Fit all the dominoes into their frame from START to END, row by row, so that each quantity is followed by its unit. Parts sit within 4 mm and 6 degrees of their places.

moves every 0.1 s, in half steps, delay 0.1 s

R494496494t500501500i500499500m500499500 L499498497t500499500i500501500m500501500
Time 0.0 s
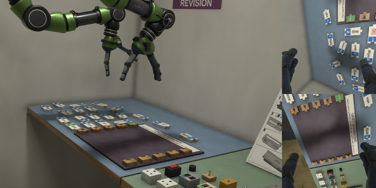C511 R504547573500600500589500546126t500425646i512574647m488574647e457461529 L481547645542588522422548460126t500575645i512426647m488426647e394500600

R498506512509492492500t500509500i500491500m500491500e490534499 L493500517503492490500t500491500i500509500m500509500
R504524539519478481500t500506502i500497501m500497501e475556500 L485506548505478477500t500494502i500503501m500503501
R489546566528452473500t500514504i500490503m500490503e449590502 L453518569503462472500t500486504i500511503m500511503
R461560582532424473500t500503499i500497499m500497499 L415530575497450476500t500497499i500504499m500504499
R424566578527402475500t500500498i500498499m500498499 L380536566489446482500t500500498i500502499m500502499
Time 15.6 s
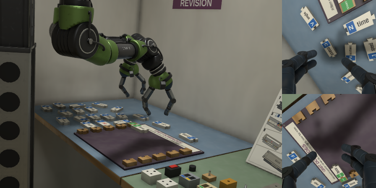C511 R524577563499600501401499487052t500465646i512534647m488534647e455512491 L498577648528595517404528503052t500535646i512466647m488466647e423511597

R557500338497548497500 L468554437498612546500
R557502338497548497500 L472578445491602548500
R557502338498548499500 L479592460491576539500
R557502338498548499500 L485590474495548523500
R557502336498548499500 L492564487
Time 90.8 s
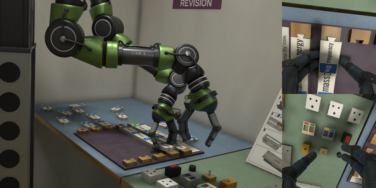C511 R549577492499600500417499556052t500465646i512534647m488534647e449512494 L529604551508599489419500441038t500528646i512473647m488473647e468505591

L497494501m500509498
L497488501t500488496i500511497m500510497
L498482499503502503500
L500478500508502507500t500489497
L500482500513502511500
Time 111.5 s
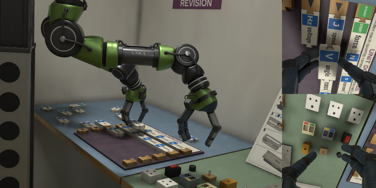C511 R549577493499600500417500556052t500465646i512534647m488534647e449512494 L499596585501600501580499560035t500526645i512474647m488474646e414510613

L471538459t500490497m500508498
hold
hold
Lt500490498
L498500499
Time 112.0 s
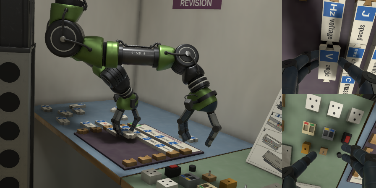C511 R549577492499600500417500556052t500465646i512534647m488534647e449512494 L493602576500600501581499558035t500526645i512474647m488474646e418510615

hold
L497500501
L494500504
L494500506500498500500t500491498i500508498m500507499
L494504504
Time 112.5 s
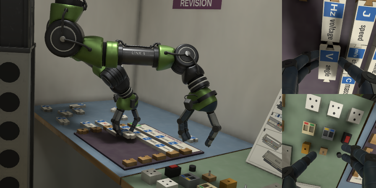C511 R549577492499600500417500556052t500465646i512534647m488534647e449512494 L493602576500600500581500558035t500526645i512474647m488474646e418510615

L497506503t500492498
L497508501m500506498
L498510499
L498516499t500493498i500507498
L498518499t500496499i500504499m500503499
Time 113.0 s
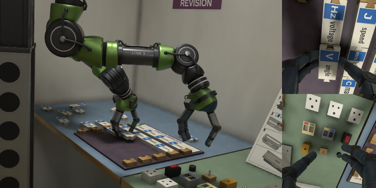C511 R549577493499600500417500556052t500465646i512534647m488534647e449512494 L493603577500600500581500559036t500526645i512474647m488474647e418510615

L497518501t500499500i500500501m500500501
L498512499t500501500i500498500m500498500
Lt500503500i500497500m500497500
L498502499
hold
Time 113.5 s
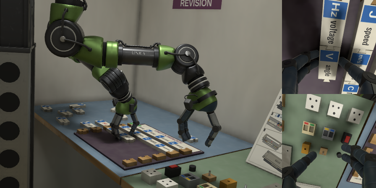C511 R549577493499600500417500556052t500465646i512534647m488534647e449512494 L492607577500600500581500559039t500528646i512472647m488472647e419510614

hold
Li500497500
L498498499m500498501
L498480499
L498458506500496500500t500504500i500495500m500494500
L502440539500482500500t500505500
L506436578500462500500m500497499
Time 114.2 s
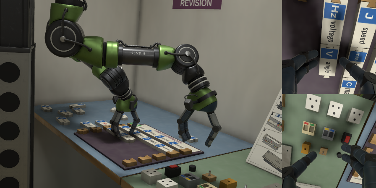C511 R549577492499600500417499556052t500465646i512534647m488534647e449512494 L493602577500600500580500560047t500531645i512468647m488468647e418510615

L505452621500440500500m500499500
L499472651500426500500
L486488668502414501500t500501500
L470496671503408499500
L454498668503404499500
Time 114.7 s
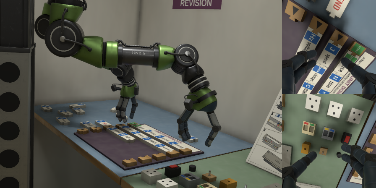C511 R549577493499600500417500556052t500465646i512534647m488534647e449512494 L493595605499600499543501590052t500535645i512466646m488466647e408508611

L438500665503404499500
L422502658504402501500
L407502651504400501500
L393500642504398501500
L383500634504398501500
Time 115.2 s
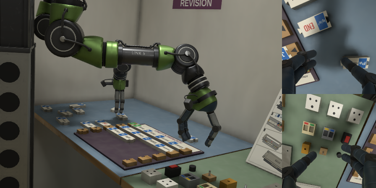C511 R549577492499600500417500556052t500465646i512534647m488534647e449512494 L478595639501600499473502596052t500535645i512466646m488466647e407508594

L370500622503398503500
L361500611503400503500
L351500597501402503500
L344500586501404503500
L336500571501406503500
